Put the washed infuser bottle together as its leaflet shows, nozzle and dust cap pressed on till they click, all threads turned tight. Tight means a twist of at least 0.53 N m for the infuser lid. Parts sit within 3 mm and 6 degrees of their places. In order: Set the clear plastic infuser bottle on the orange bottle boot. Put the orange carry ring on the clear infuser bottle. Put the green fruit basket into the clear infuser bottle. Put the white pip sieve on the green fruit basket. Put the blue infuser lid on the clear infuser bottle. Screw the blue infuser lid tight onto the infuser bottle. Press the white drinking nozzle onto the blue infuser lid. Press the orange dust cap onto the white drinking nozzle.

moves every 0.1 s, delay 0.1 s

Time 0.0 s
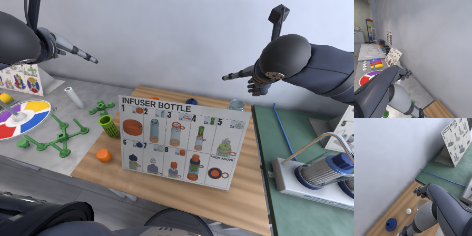C549 R551569351462566565592532522096t515488623i521606624m504606625r487607622l472604602e614545279 L421547356523567570586520453096t515512623i521394624m504394625r487393622l472396602e366531266

hold
R500498500 L500498500
R500494500e500495500 L500494500e500495500
R500489500e500489500 L500489500e500489500
R500484500e500483500 L500484499e500484500
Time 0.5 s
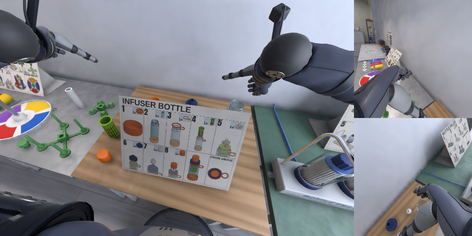C549 R551568351462566565592532522096t515488623i521606624m504606625r487607622l472604602e614546279 L421546356523567570586520453096t515512623i521394624m504394625r487393622l472396602e366532265

R500480499e500480500 L500480499e500480500
R500476499e500478500 L500476500e500477500
R500474500e500476500 L500473500e501475499
R500476500e500478500 L500476500e501477499
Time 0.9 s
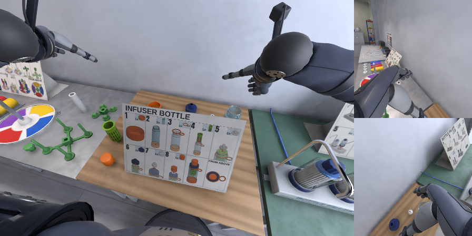C549 R551567351462566565592532522096t515488623i521606624m504606625r487607622l472604602e614546279 L421546356523567570586520453096t515512623i521394624m504394625r487393622l472396602e366532266

R500479500e500480500 L500479500e500480500
R500480500e500480500 L500480500e500480500
R500481500e500481500 L500481500e500481500
R500483500e500482500 L500482500e500482500
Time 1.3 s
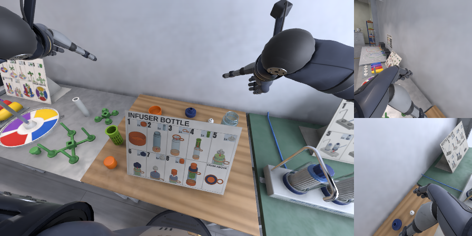C549 R551566351462566565592532522096t515488623i521606624m504606625r487607622l472604602e614545279 L421545356523567570586520453096t515512623i521394624m504394625r487393622l472396602e366531265

R500483500e500482500 L500482500e500482501
R500480500e500480500 L500481500e500481501
R500479499e500479500 L501480499e500480500
R500481499e500481500 L500481499e500480500
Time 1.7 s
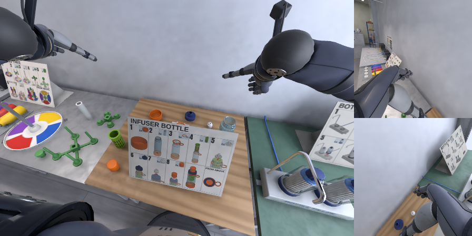C549 R551567351462566565592532522096t515488623i521606624m504606625r487607622l472604602e614546279 L421545356523567570586520453096t515512623i521394624m504394625r487393622l472396602e366532265

R500480500e500480500 L500479500e500479500
R500479500e500479500 L500479500e500479500
R500479500e500479500 L500479500e500479500
R500480500e500479500 L500479500e500480500
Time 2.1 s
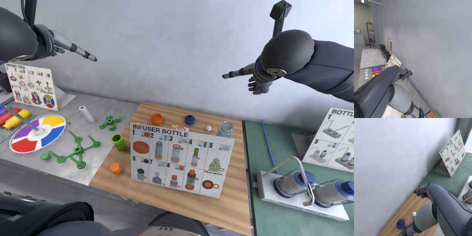C549 R551567351462566565592532522096t515488623i521606624m504606625r487607622l472604602e614546279 L421545356523567570586520453096t515512623i521394624m504394625r487393622l472396602e366532265

R500480500e500480500 L500480500e500480500
R501479500e500480500 L500480500e500480500
R501481500e500481500 L500481500e500481500
R500485500e501483500 L500484500e499483501
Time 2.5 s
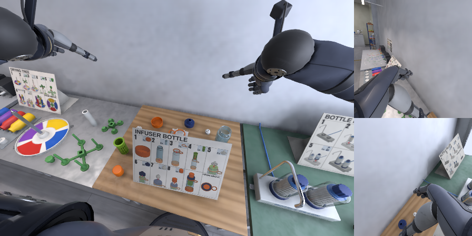C549 R551567351462566565592532522096t515488623i521606624m504606625r487607622l472604602e614546279 L421545356523567570586520453096t515512623i521394624m504394625r487393622l472396602e366531265

R500490500e501486500 L501489500e499487501
R500494500 L500495500e500493501
hold
R500499500
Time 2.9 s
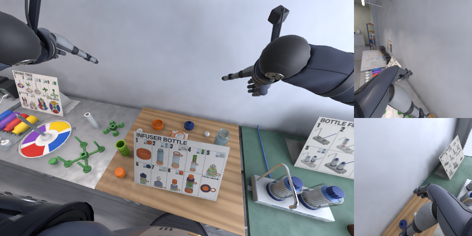C549 R551569351462566565592532522096t515488623i521606624m504606625r487607622l472604602e614545279 L421547356523567570586520453096t515512623i521394624m504394625r487393622l472396602e366532266

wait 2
B500500502
B498500510
B496500523
R498499499 L499500498 B494500538
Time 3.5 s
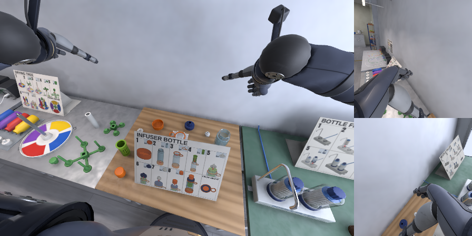C549 R551569351462566565592532522096t515488623i521606624m504606625r487607622l472604602e614545279 L421547356523567570586520453096t515512623i521394624m504394625r487393622l472396602e366531265

L497500497 B492500550
R497499499 B490499560
B489499567
R499499499 L499499499 B488499571
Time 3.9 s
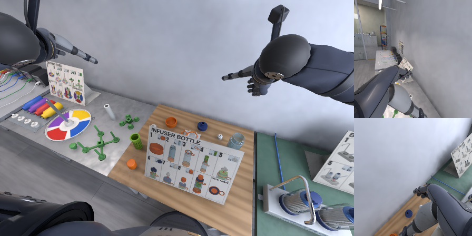C549 R550569351462566565592532522096t515488623i521606624m504606625r487607622l472604602e614545279 L421547356523567570586520453096t515512623i521394624m504394625r487393622l472396602e366532265

L500499499 B488499571
B489499569
B490499563
B491499555
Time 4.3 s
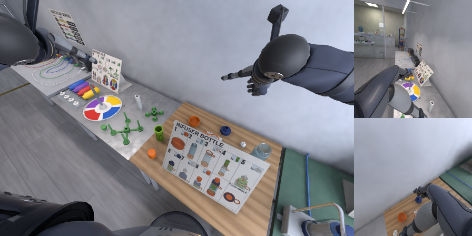C549 R550568351462566565592532522096t515488623i521606624m504606625r487607622l472604602e614545280 L421547356523567570586520453096t515512623i521394624m504394625r487393622l472396602e366533266

B492500544
B494500531
R503500500 L503499500 B497500517
B500500509
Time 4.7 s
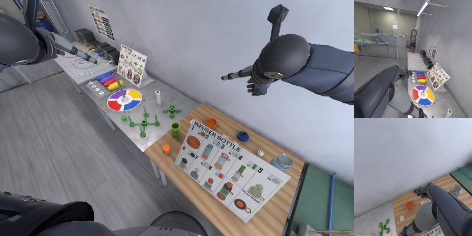C549 R550568351462566565592532521096t515488623i521606624m504606625r487607622l472604602e615545280 L421547356523567570586520453096t515512623i521394624m504394625r487393622l472396602e366533266

R503501501 L503500502 B502500516
R501501501 B504500533
B505500549
R495499500 L495501500 B506500559
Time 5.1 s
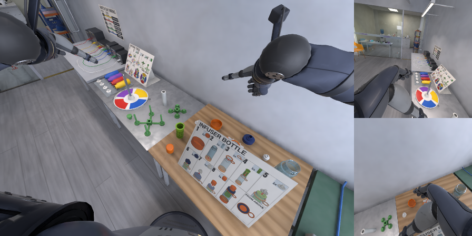C549 R550569351462566565592532522096t515488623i521606624m504606625r487607622l472604602e613545279 L421547356523567570586520453096t515512623i521394624m504394625r487393622l472396602e365532266

B507500563
L498500499 B507500561
B506500552
L503499499 B504500538
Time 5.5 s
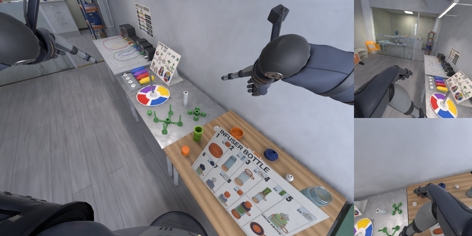C549 R550568351462566565592532522096t515488623i521606624m504606625r487607622l472604602e615545279 L421547356523567570586520453096t515512623i521394624m504394625r487393622l472396602e366532265

B502500521
R502500499 L502499499 B505500506
R502500499 L502499500 B516500499
B531500499
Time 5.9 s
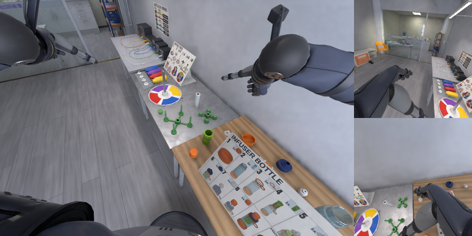C549 R551568351462566565592532522096t515488623i521606624m504606625r487607622l472604602e615545280 L421547356523567571586520453096t515512623i521394624m504394625r487393622l472396602e366532266

B543500500
B548500501
B543500501
B531500501
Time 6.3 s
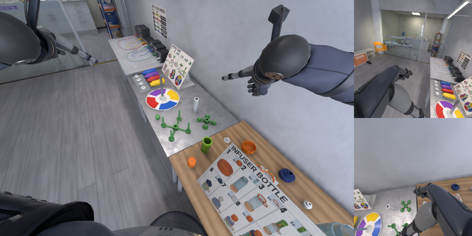C549 R551569351462566565592532522096t515488623i521606624m504606625r487607622l472604602e614545279 L421547356523567570586520453096t515512623i521394624m504394625r487393622l472396602e366532265

B515500500
B504500495
B501500483
B502500469
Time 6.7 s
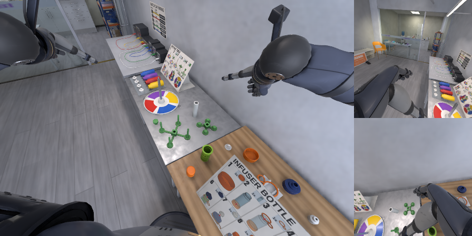C549 R550569349462566564592532521096t515488623i521606624m504606625r487607622l472604602e614545276 L421547355523568570586520453096t515512623i521394624m504394625r487393622l472396602e365532262

R503502502 L503501503 B504500456
R505505509 B506500446
L504503508 B507500438
R502500499 B507500432
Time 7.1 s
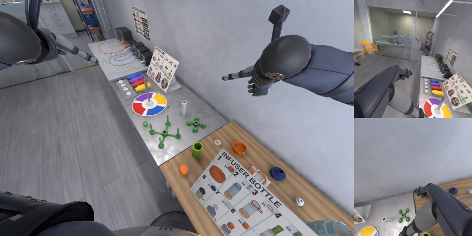C549 R551569350462566565592532521096t515488623i521606624m504606625r487607622l472604602e615545279 L421547356523567570586520453096t515512623i521394624m504394625r487393622l472396602e366531266

L501497494 B507499427
B507499426
B507499428
R500501503 L500501503 B507499432
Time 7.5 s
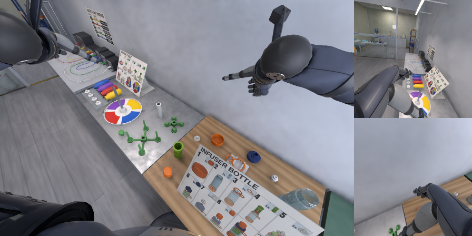C549 R551568351462566565592532522096t515488623i521606624m504606625r487607622l472604602e615545280 L422547356523567571586520453096t515512623i521394624m504394625r487393622l472396602e366530267

B507500437
B506500446
B505500456
L499499497 B503500468
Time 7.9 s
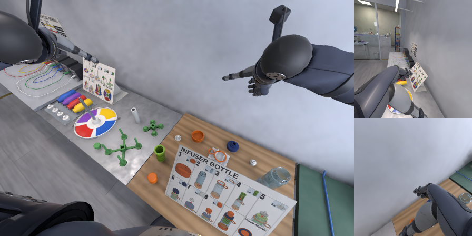C549 R551569350462566565592532522096t515488623i521606624m504606625r487607622l472604602e615545278 L422547356523567570586520453096t515512623i521394624m504394625r487393622l472396602e366530265

R498499499 L498500498 B502500481
L497500499
R497500501
R498500501
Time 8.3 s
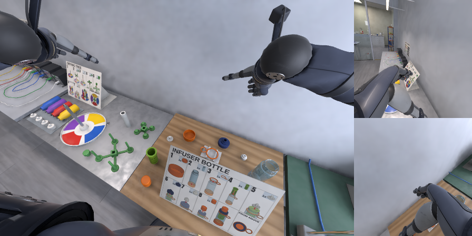C549 R551569350462566565592532522096t515488623i521606624m504606625r487607622l472604602e614545279 L421547356523567570586520453096t515512623i521394624m504394625r487393622l472396602e366531266

hold
hold
hold
L500500500
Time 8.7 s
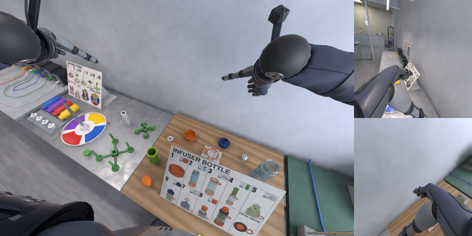C549 R551569351462566565592532522096t515488623i521606624m504606625r487607622l472604602e614545279 L421547356523567570586520453096t515512623i521394624m504394625r487393622l472396602e366531266

hold
hold
hold
hold
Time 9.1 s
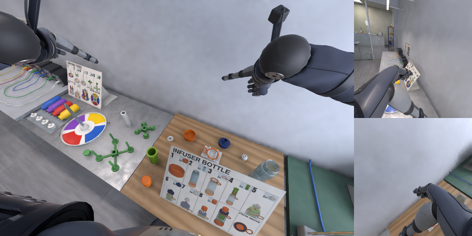C549 R551569351462566565592532522096t515488623i521606624m504606625r487607622l472604602e615545279 L421547356523567570586520453096t515512623i521394624m504394625r487393622l472396602e366531266

Rr500497501
Ri501500500m501500500r500476499l501488505
Ri502500500m502500500r501442481l505457504
Ri502500500r502440455l507437480
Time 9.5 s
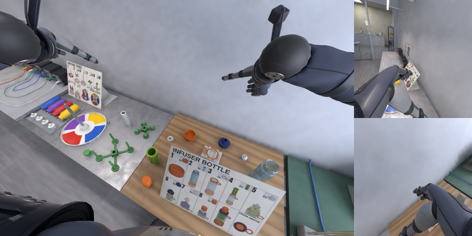C549 R551569351462566565592532522096t515488623i522605624m504606625r487590622l473597606e614545279 L421547356523567570586520453096t515512623i521394624m504394625r487393622l472396602e366531266

Rr502462451l505450456
Rr501489468l503478458
Rr501499489
Rr501500497l500502493
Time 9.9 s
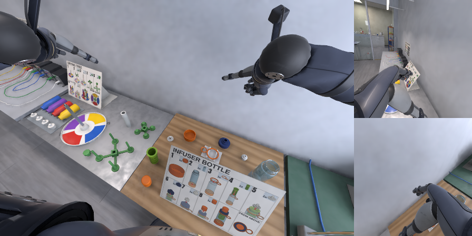C549 R551569351462566565592532522096t515488623i523606624m506606625r489539572l479538565e614545279 L421547356523567570586520453096t515512623i521394624m504394625r487393622l472396602e366531266

R501500498500501500500t500504501i501493501m500495500r500501495l500501496
R506501492498504500500
R513503484496507499500t500504501m500495500
R523506474495510499500t500504501i500499500m500499500r500500499e509495487
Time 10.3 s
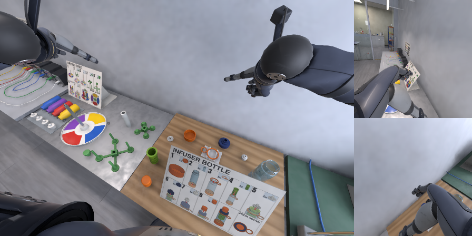C549 R553569348465567565593532517094t515491624i524599625m506602625r490540567l478539560e615545279 L421547356523567570586520453096t515512623i521394624m504394625r487393622l472396602e366531265

R530508467494513498500t500511502i499496501m500496500r500500498l501500498e514486479
R533510463493515498500t500502500i500499500m500499500r501500500l501500500e515478474
R533511463492515498500t500507501i500496500m500496500r500500499l500500499e513475472
R532513463492516498500t500496499i500502500m501500500r500500501l500500501e512477472
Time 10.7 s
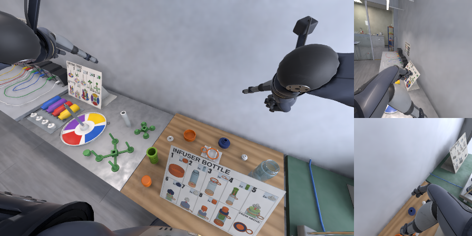C549 R566573334479574565595530495085t515498625i524596626m506599625r490540566l479539559e620540270 L421547356523567570586520453096t515512623i521394624m504394625r487393622l472396602e366531266

R531515464492516498500e510480473
R532517465492516498500i500503500m500501500e508482473
R532519465492516498500e507484474
R531521466492516499500e505491478
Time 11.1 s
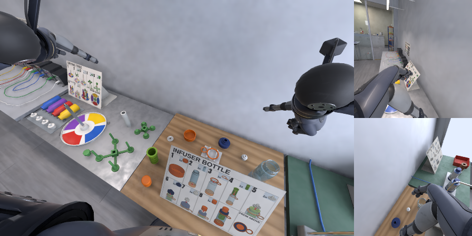C549 R581580318496581559592526470088t515495625i524598626m506599625r490540566l479539560e625531258 L421547356523567570586520453096t515512623i521394624m504394625r487393622l472396602e366531266

R528524469491516499500e506501485
R523530475491516498500e505509496
R518536483492516498500
R511542491492517498500
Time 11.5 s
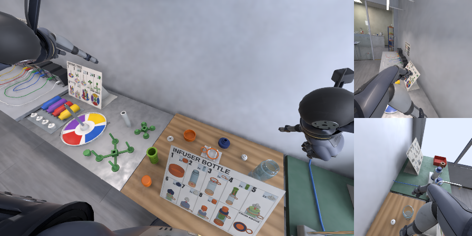C549 R593593305511587548582519446089t515495624i524599626m506599625r490540566l479539560e627531251 L421547356523567571586520453096t515512623i521394624m504394625r487393622l472396602e366531266

R506547496492516498500
R502550500492516498500
R501550502492516498500e487518534
R501550503493515499500e485520532
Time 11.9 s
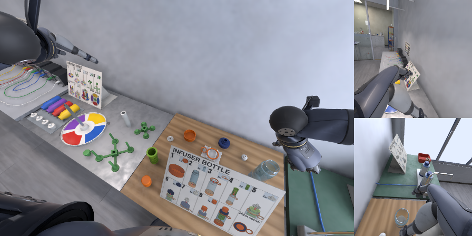C549 R596614303524591532566509425089t515495624i524599626m506599625r490540566l479539560e625538262 L421547356523567570586520453096t515512623i521394624m504394625r487393622l472396602e366531266

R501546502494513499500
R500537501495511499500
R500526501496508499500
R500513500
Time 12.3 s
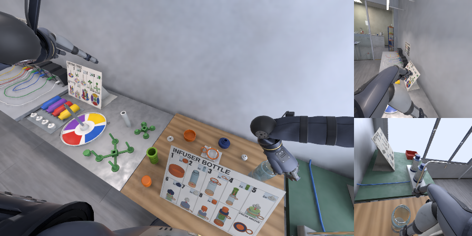C549 R597633303531593519550500414089t515495624i524599626m506599625r490540566l479539560e619548274 L421547356523567570586520453096t515512623i521394624m504394625r487393622l472396602e366531265

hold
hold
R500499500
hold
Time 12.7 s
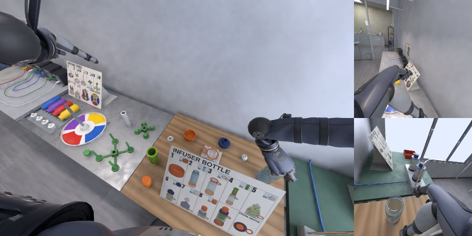C549 R597635303532593517549500413089t515495624i524599626m506599625r490540566l479539560e618550276 L421547356523567570586520453096t515512623i521394624m504394625r487393622l472396602e366531266

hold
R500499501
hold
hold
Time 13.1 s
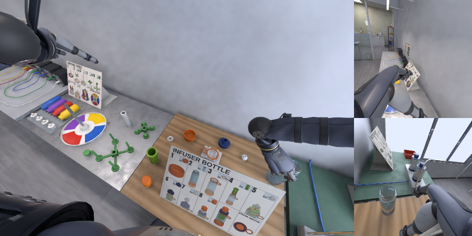C549 R597634303532593517549500413089t515495624i524599626m506599625r490540566l479539560e618550276 L421547356523567570586520453096t515512623i521394624m504394625r487393622l472396602e366531266

R507498498502500498500
R515495497503499496500
R525492494504498494500
R533491492505497491500
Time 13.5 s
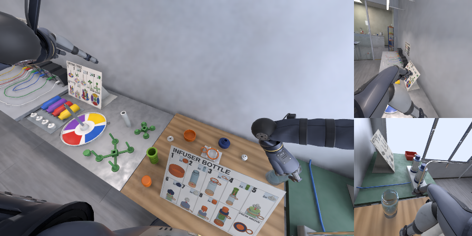C549 R601633303535591521550500413089t515495624i524599626m506599625r490540566l479539560e619549274 L421547356523567570586520453096t515512623i521394624m504394625r487393622l472396602e366531265

R533498493506496489500
R529506496507496489500
R520513500506498491500
R510516502504499494500e496508507
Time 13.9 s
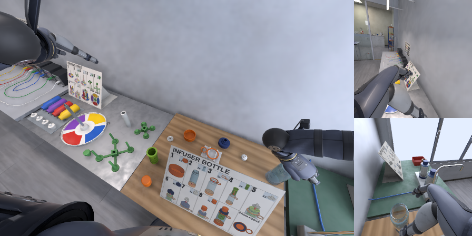C549 R615633301547583531555501416089t515495624i524599626m506599625r490540566l479539560e624549267 L421547356523567570586520453096t515512623i521394624m504394625r487393622l472396602e366532266

R504511502502499497500e496502507
Re498500503
hold
hold
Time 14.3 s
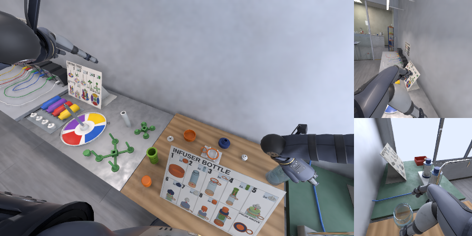C549 R617636302550580534556500417089t515495624i524599626m506599625r490540566l479539560e623550268 L421547356523567570586520453096t515512623i521394624m504394625r487393622l472396602e366531265

R500500500
hold
R502504502t500505500i500496500m500495500e501505499
R506511504e502512498
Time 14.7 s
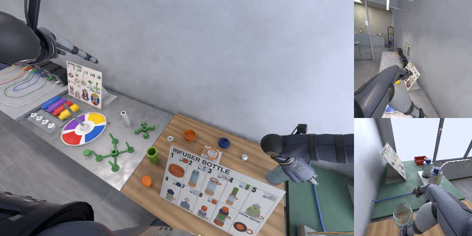C549 R617637302550580534556501417089t515495624i524598626m506599625r490540566l479539560e623550268 L421547356523567570586520453096t515512623i521394624m504394625r487393622l472396602e366531266

R510516505m500495500e501516499
R511519507t500504500i500497500m500495500e500516499 Le500501500
R511518508t500504500i500497500m500495500e500517499
R510516506t500504500i500497500m500495500e500514499
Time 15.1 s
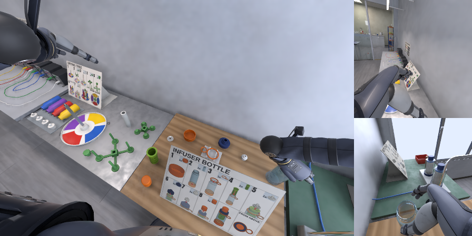C549 R621644305550580533555500417076t515501625i524593626m506592625r490540566l479539560e623556268 L421547356523567570586520453096t515512623i521394624m504394625r487393622l472396602e366531266

R507511504t500504500i500497500m500495500e500509499
Rt500504500i500497500m500495500
Rt500504500i500497500m500495500
Rt500504500i500497500m500495500
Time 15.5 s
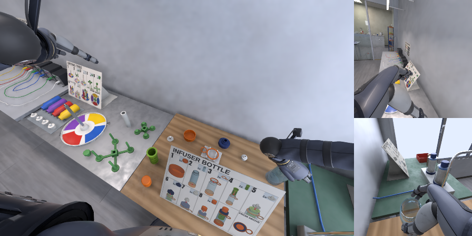C549 R624648306550580534555500417067t515506625i524589626m506585625r490540566l479539560e623561268 L421547356523567570586520453096t515512623i521394624m504394625r487393622l472396602e366532266

R500500500t500504500i500497500m500495500
Rt500504500i500496500m500495500
Rt500504500m500495500
Rt500504500i500496500m501500500
R500500499t500499500i500496500
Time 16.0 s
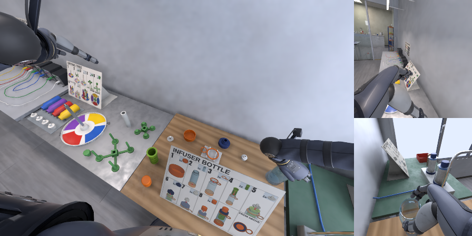C549 R624648306550580534555500417057t515510625i524584626m506580626r490540566l479539560e624561268 L421547356523567570586520453096t515512623i521394624m504394625r487393622l472396602e366532266

Ri500496500
Ri500496500m500499500
Ri500495500
Ri500495500
Rt500507499i500497499m500496499r500500499
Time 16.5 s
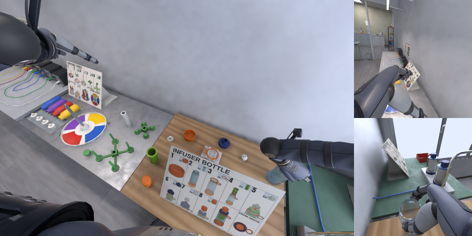C549 R624648306550580534555500417056t515509625i524579626m507580626r490540566l479539560e624561267 L421547356523567570586520453096t515512623i521394624m504394625r487393622l472396602e366532266

Rt501525497i499491498m499489497r500500497l500500498
Rt503539491i498483496m499483495l501500497
R500500500t503541489i498480496m499481494r500500497
Rt504542488i498477495m500478494r500500497l501501497
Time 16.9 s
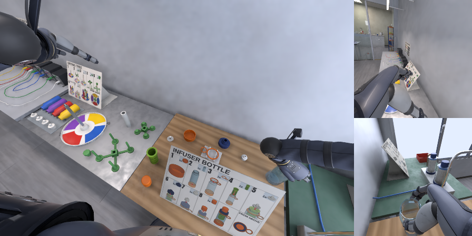C549 R624648306550580534555500417051t515513624i523578625m506579625r490540563l479539557e624561267 L421547356523567570586520453096t515512623i521394624m504394625r487393622l472396602e366532266

Rr500500497
R500498500t503541488r500500497l500500498
R500488500r500500497l500500498
R499478500500498499500
R495477502500492499500t504542487r500501497l500501498
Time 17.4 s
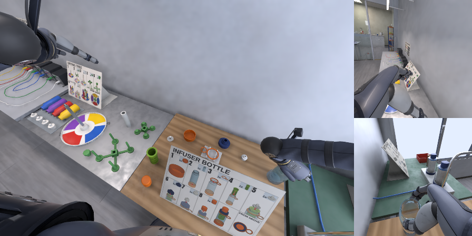C549 R624646306550580534555500417050t515512624i524577625m507578625r490540560l479540554e624559267 L421547356523567570586520453096t515512623i521394624m504394625r487393622l472396602e366532266

R489480506500486500500
R476485515500484500500
R464491522500484500500r500501499l500501498
R457495526500486500500
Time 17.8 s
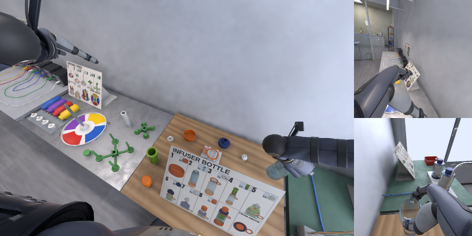C549 R618637310543580542569500428050t515512624i524577625m507578625r490541557l479541553e625555266 L421547356523567571586520453096t515512623i521394624m504394625r487393622l472396602e366532266

R456497528500489500500
R456498528500489500500m499479493r499501499e472501534
R456498527500488500500
R457497526500486500500
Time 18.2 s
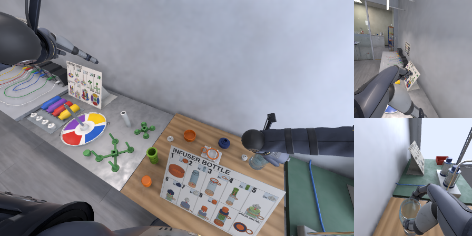C549 R598636322535580549582500443050t515512624i524577625m507578625r490542556l478541551e615555279 L421547356523567570586520453096t515512623i521394624m504394625r487393622l472396602e366531265

R457498526500485500500
R457498527500485500500
R457498527500485500500
R456498527500484501500
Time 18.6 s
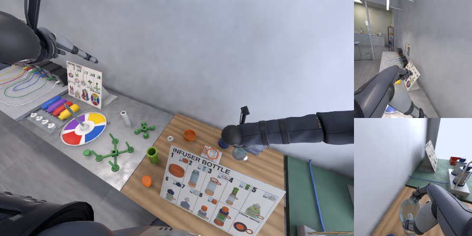C549 R579635334523580555592499462050t515513624i524577625m507578625r490542556l478541551e603556291 L421547356523567570586520453096t515512623i521394624m504394625r487393622l472396602e366531266

R456498527500484501500
R457498526501485500500
R457498526501485500500
R457498527500485500500
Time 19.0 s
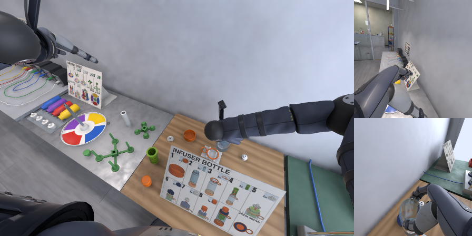C549 R559634346510580559599500484050t515513624i524577625m507578625r490542556l478541551e590556299 L421547356523567570586520453096t515512623i521394624m504394625r487393622l472396602e366531266

R457498528500485500500
R457499527500484500500
R457501527500484501500e478509507 Le500500500
R459503527501485501500e478513506
